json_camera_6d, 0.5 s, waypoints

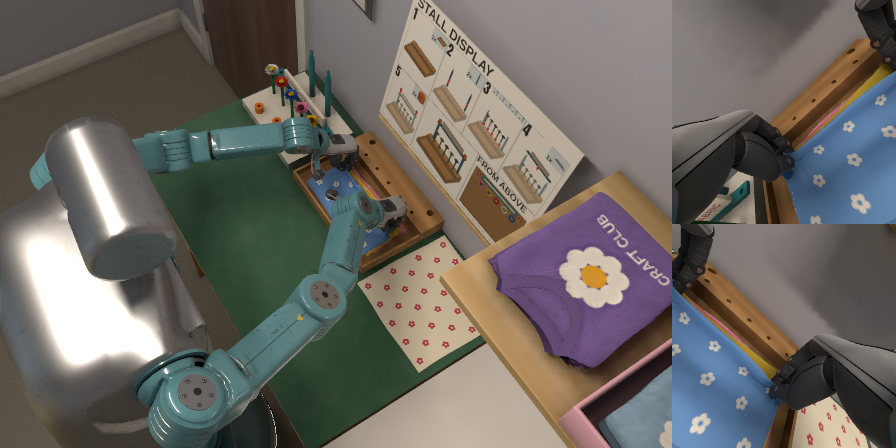R 124 3 1569, 5 47 88, 85 -49 21, 0, tips 17 37 124, 21 49 125, 5 45 125. L 20 -142 1653, 4 47 88, -85 48 -22, 0, tips 15 -45 122, 23 -55 125, 5 -53 124. Base. Camera 1399, 2 -51 -86
{"right": {"position": [0.124, 0.003, 1.569], "rotation": [-0.529, -0.734, 0.427, 0.847, -0.486, 0.214], "gripper": 0.000, "thumb": [0.017, 0.037, 0.124], "index": [0.021, 0.049, 0.125], "middle": [0.005, 0.045, 0.125]}, "left": {"position": [0.020, -0.142, 1.653], "rotation": [0.529, 0.736, -0.422, -0.848, 0.484, -0.217], "gripper": 0.000, "thumb": [0.015, -0.045, 0.122], "index": [0.023, -0.055, 0.125], "middle": [0.005, -0.053, 0.124]}, "base": [0.000, 0.000, 0.000]}

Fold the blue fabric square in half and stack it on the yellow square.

{"right": {"position": [0.126, 0.004, 1.572], "rotation": [-0.529, -0.734, 0.426, 0.847, -0.487, 0.213], "gripper": 0.000, "thumb": [0.020, 0.070, 0.107], "index": [0.018, 0.027, 0.113], "middle": [0.005, 0.035, 0.118]}, "left": {"position": [0.022, -0.141, 1.657], "rotation": [0.529, 0.736, -0.422, -0.847, 0.485, -0.217], "gripper": 0.000, "thumb": [0.020, -0.073, 0.107], "index": [0.019, -0.033, 0.114], "middle": [0.004, -0.044, 0.119]}, "base": [0.000, 0.000, 0.000]}
